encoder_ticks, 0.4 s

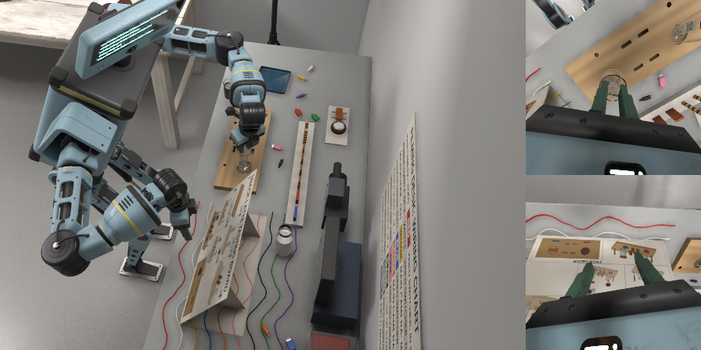R joints 77 81 -40 132 88 -96 33, 383 -366 181, 13 3 -99, -25 97 0, 72. L joints 117 4 -91 75 95 -99 27, 492 -9 139, -15 15 -98, 71 70 0, 19. Torso joints 402. Base. Camera 688 -1107 1492, -7 59 -80, 99 15 2
2928,2965,1590,3546,3049,961,2427,72,3375,2089,1009,2907,3133,917,2352,19,402,0,0,2048

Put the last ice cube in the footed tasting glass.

2927,2965,1590,3546,3049,961,2427,72,3375,2089,1009,2907,3133,917,2352,34,402,0,0,2048
